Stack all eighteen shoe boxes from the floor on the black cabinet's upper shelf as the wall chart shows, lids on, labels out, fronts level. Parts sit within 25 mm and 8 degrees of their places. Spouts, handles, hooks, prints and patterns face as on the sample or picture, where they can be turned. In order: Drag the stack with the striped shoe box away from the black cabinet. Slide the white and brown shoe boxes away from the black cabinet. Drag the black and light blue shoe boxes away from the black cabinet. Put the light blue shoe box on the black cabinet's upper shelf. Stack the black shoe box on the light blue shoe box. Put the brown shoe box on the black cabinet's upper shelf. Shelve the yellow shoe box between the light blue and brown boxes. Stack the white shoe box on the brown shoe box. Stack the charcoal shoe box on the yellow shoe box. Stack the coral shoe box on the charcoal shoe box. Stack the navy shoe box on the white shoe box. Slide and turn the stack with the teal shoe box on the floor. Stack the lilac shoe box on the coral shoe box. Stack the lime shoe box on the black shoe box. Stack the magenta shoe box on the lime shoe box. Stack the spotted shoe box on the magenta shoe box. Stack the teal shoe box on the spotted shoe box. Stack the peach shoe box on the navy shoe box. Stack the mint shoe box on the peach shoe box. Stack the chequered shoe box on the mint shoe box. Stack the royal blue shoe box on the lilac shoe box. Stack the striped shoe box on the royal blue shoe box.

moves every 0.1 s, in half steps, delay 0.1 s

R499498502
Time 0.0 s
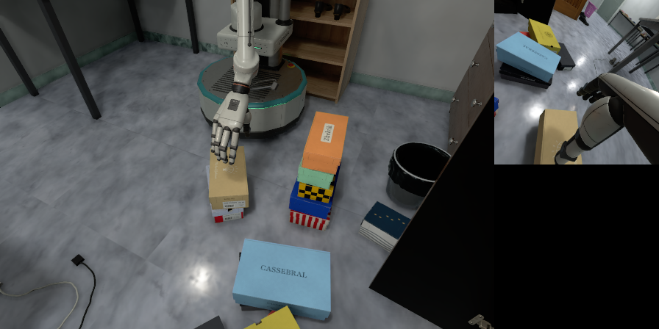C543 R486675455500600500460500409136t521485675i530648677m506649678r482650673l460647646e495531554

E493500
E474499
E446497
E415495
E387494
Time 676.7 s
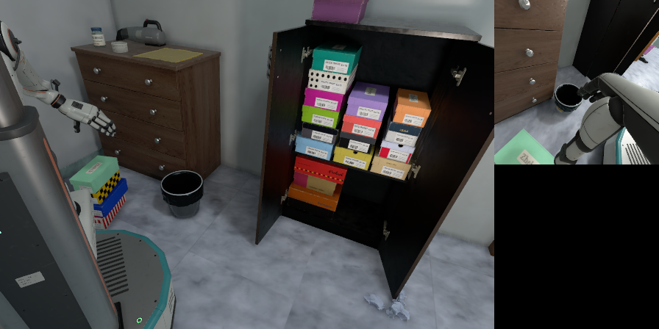C533 R323655555498595531600500509136t521482674i530651676m506651677r482651672l460649645e331538451

hold
hold
R492514500500502498500
R484530501502504496500
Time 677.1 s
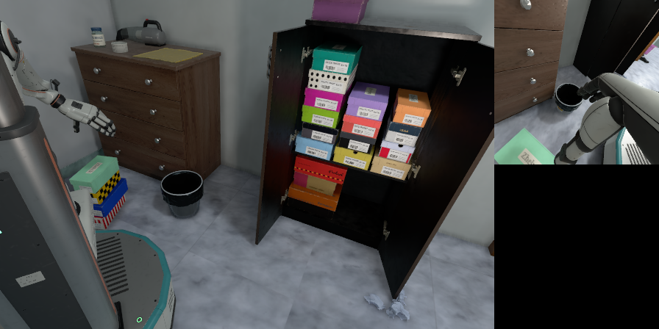C533 R323655555497595531600500509136t521482674i530651676m506651677r482651672l460649645e331538451

R474550501504504492500
R466564501504506490500
R456578498504508488500
R450584496506508488500
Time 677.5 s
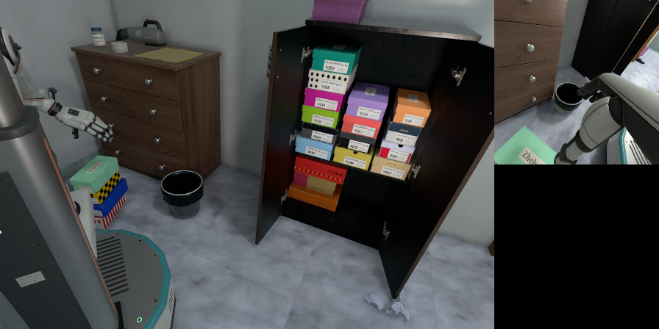C533 R318665556503595532600494506136t521482674i530651676m506651677r482651672l460649645e324544458

R448584490506506488500
R448584486506506488500
R447584484506508488500
R447586480506508488500
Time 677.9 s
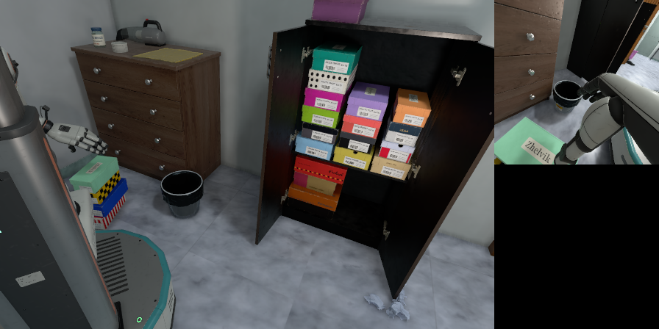C533 R307683554515592536599484499136t521482674i530651676m506651677r482651672l460649645e309559467

R453580480504506490500
R461574481502504492500
R471566483502502496500
R482554487502502498500
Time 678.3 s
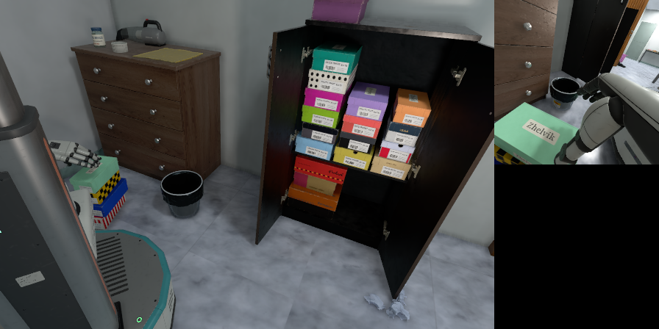C533 R297701550526589538597475493136t521482674i530651676m506651677r482651672l460649645e296579471

R492540494
R498526500
R502512500
hold
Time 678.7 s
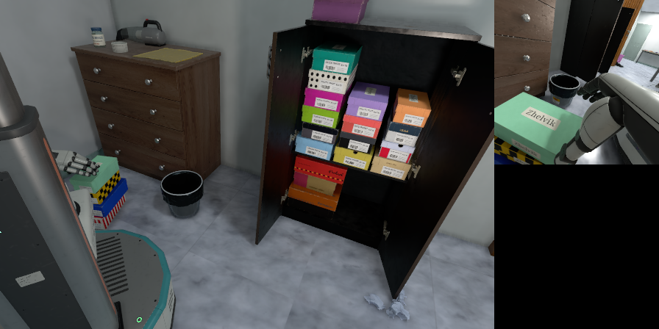C533 R295711549528588538596474491136t521482674i530651676m506651677r482651672l460649645e292588472

hold
hold
R500498500
R498502500500502500500
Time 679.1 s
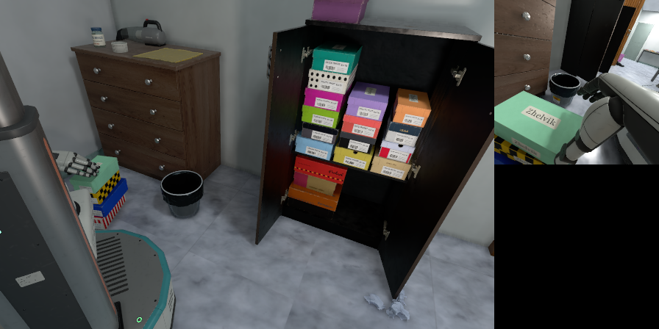C533 R295711549527588538596474492136t521482674i530651676m506651677r482651672l460649645e293588472

R498506500500504500500
R500510498
R500508500
R500510500
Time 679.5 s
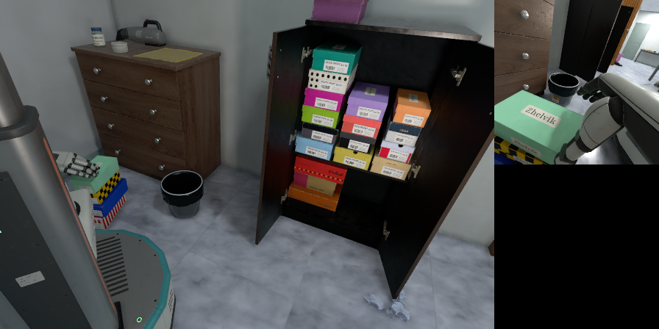C533 R294713549528588538596474490136t521482674i530651676m506651677r482651672l460649645e292590473

R500510500
R502510498
R502508500
R500510500
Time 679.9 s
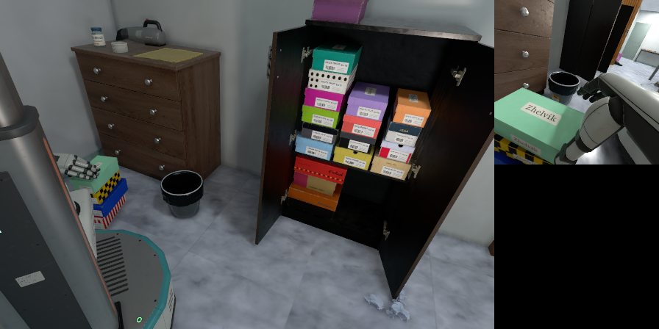C533 R294715549528588538596474490136t521482674i530651676m506651677r482651672l460649645e292592473

R500510500
R500510498
R502508500
R502510500
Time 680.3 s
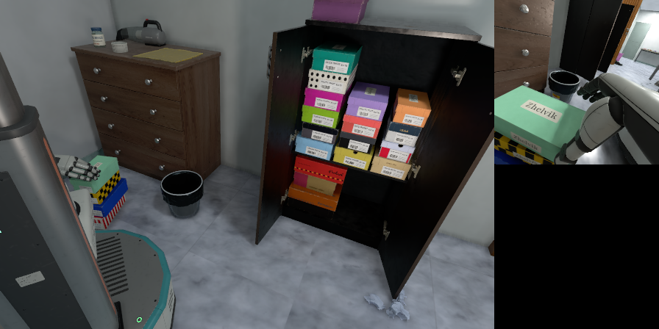C533 R294718549528588538596474490136t521482674i530651676m506651677r482651672l460649645e291594474

R502510500
R500510498
R500508500
R500510500
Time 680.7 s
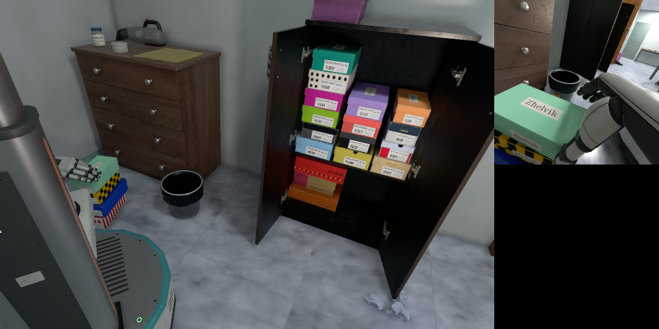C533 R294720549528588538596474490136t521482674i530651676m506651677r482651672l460649645e291596474

R502510500
R502510500
R502510500
R500510498
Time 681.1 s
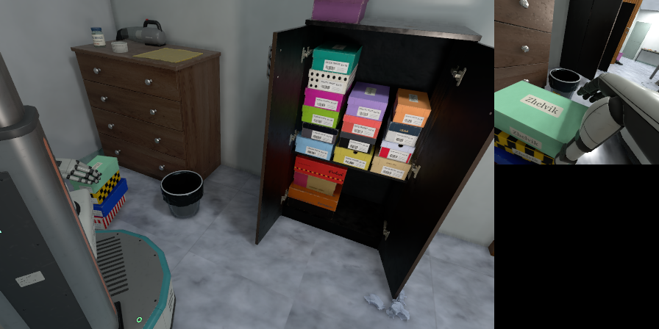C533 R294723549528588538596474490136t521482674i530651676m506651677r482651672l460649645e291598474

R500510498
R500508500
R502508500
R502510500
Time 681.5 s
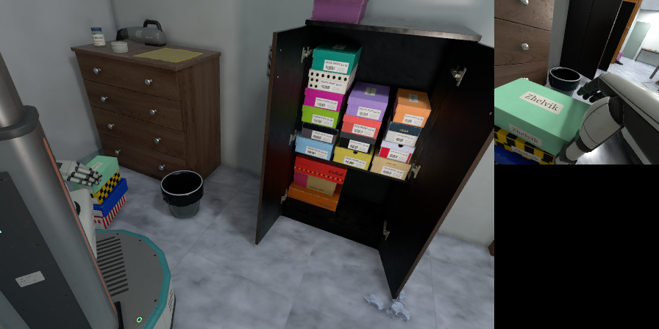C533 R294725549528588538596474490136t521482674i530651676m506651677r482651672l460649645e290600475

R502510500
R500510500
R500510500t501501500
R500510500
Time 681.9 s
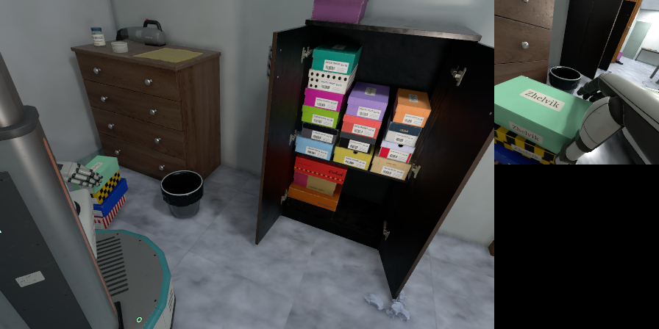C533 R294727549528588538596474490136t521482674i530651676m506651677r482651672l460649645e290602475

R500508500
R502510498
R502510498t500499500
hold
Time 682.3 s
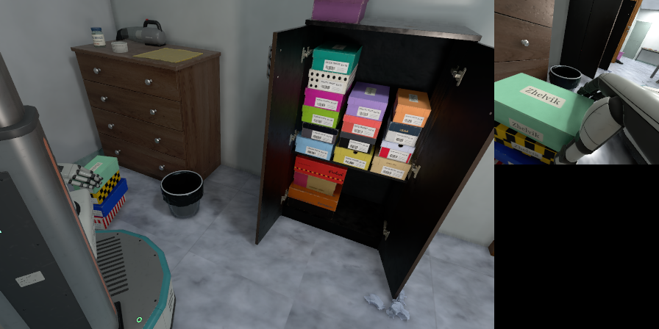C533 R294730549528588538596474490136t522483674i530651676m506651677r482651672l460649645e290604475

hold
Rt500501500i500499500m500499500r500499500l500499501
Ri500498501m500494501r500495501l500495503
hold
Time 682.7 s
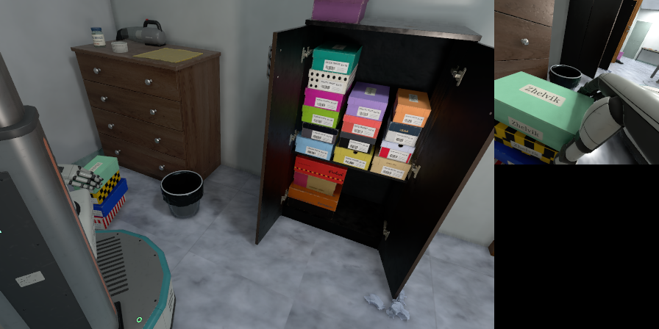C533 R294731549528588538596474490136t522482674i530650676m506651677r482651672l460648645e290605475

Ri500501500r500495500
Rm500495500r500495500l500497502
Rr500495500l500496502
Ri500499500m500496500r500495500
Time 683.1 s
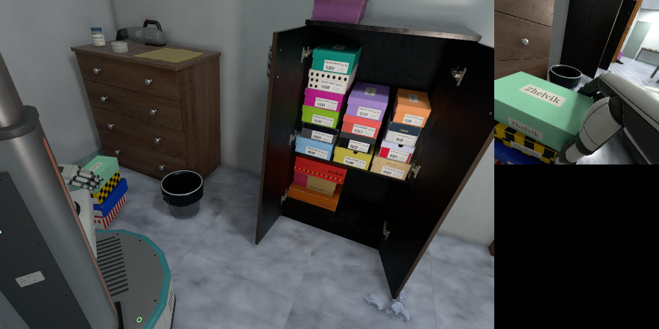C533 R294731549528588538596474490136t522483674i530650676m506643678r482643673l460642648e290605475

Rm500495500r500495500
Rm500495500r500495500
Rm500495500r500495500
Rm500495500r500495500
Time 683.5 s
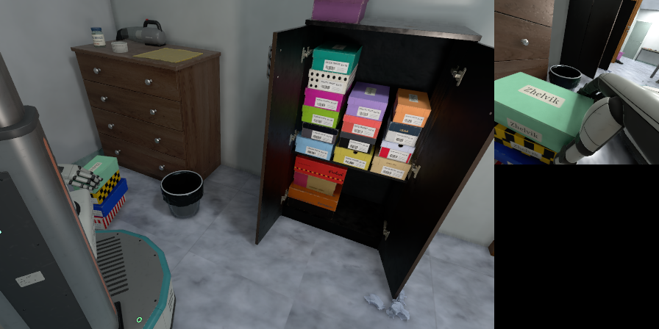C533 R295731549528588538596474490136t522481674i530648677m506637678r482637673l460640649e290605475

Rm500495500r500495500l500503498
Rm500495500r500495500
Rm500495500r500495500l500508496
Rm500495500r500495500l500507496
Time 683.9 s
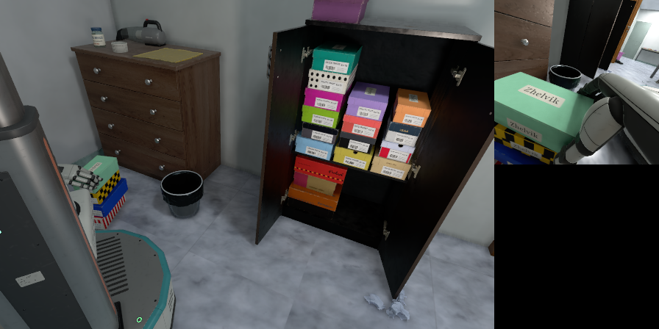C533 R294731549528588538596474490136t522481674i530648677m506631678r483630673l460643648e290605475

Rm499500500r500495500l500505497
Rt500527506i500491503m500497500r500506500l500501499
Rt500543506i499483504m500492499
Rt501552504i499476505m501487499l500499501
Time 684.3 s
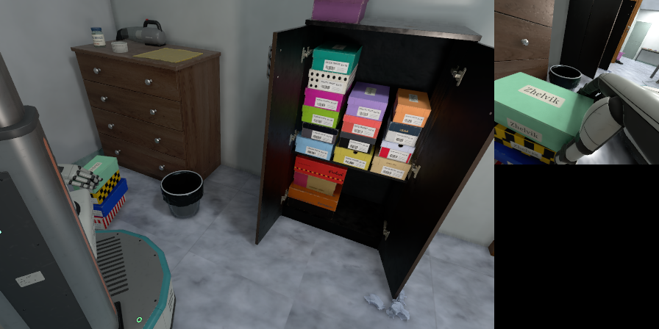C533 R294730549528588538596474490128t522488676i530647677m505630678r482630673l460649644e290605475

Rt501544503i499474506m501485499r500499500
Ri499472506r500495500
Rr500496500l500498501
Ri498474505m500485498r500502500l500498501
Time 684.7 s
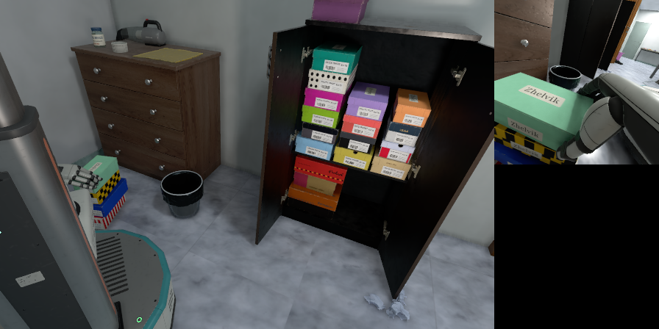C533 R294730548529588538596473489124t522492676i531647678m506630679r483630673l460648645e290605475

hold
R502498500i498475505l500501499
R502494500i498476505r500499500
R502486500i498473505r500497500
R500478500
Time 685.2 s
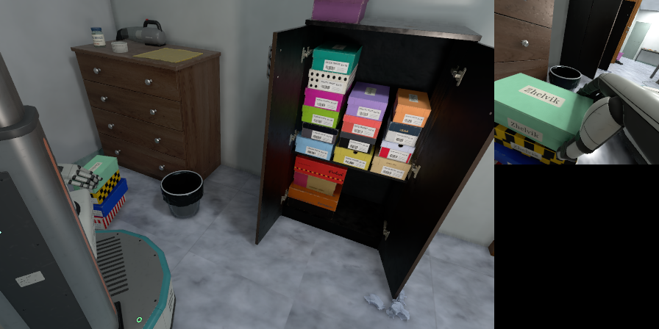C533 R294729549528588538596474490123t522493677i531645678m505630679r483632673l460647645e290605475

R500480500i498478504r500502500l500501500
R500484502
R502490500
Rm502485498r500498500l500497502
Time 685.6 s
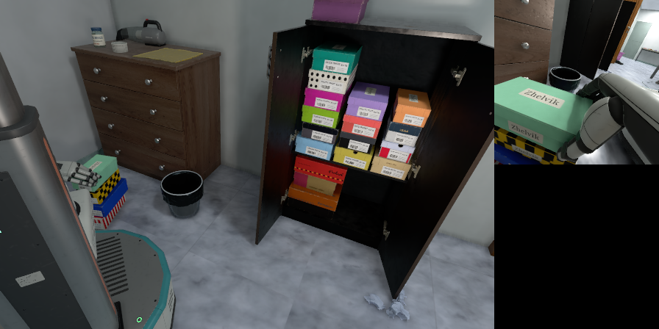C533 R294726549528588538596474490123t520492676i530643679m504630679r482633673l460649645e290601475

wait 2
Rt504543502r500502500l500498501
R500498500
R500494500t504543503i497479504l500501500
R500490500r500498500l500502499
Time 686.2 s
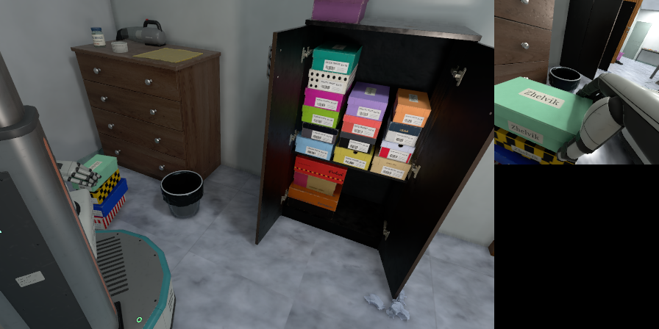C533 R294726549528588538596474490123t520492676i531643679m505630679r482633673l460644647e290601475

R500480500
R500470500t504542503l501498501
R502458498r500502500
R506450492
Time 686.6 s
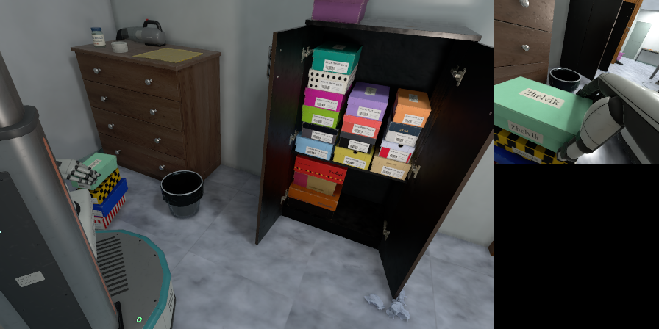C533 R294722549528588538596474490123t520492676i530643679m505630679r483631673l460645647e291597474

R513440484l500502499
R521434473r500498500
R529428461
R538428451i497478504l500498501
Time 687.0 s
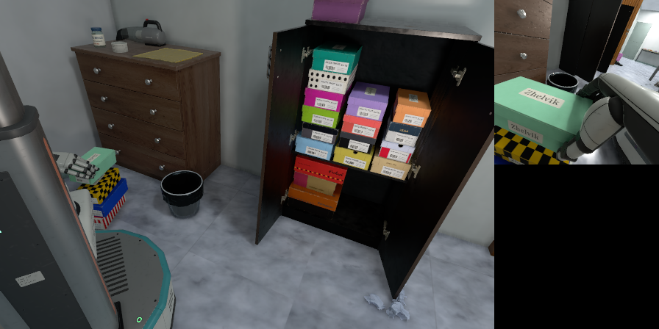C533 R297710545527588538596475490123t521492676i530643679m505630679r482633673l460646647e293584471

R544426444r500502500l500498501
R546424442500502498500t504542503l500501500
R548422440
R548424440i497479504r500498500
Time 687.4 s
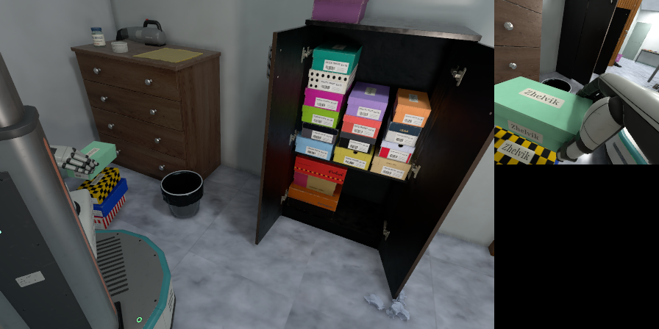C533 R306694534527588538596475490123t521491676i530643679m505630679r482633673l460645647e300565464

R548424440r500496500l500497501
R548424442r500498500
R550422442r500503500l500497502
R550422442l499496502
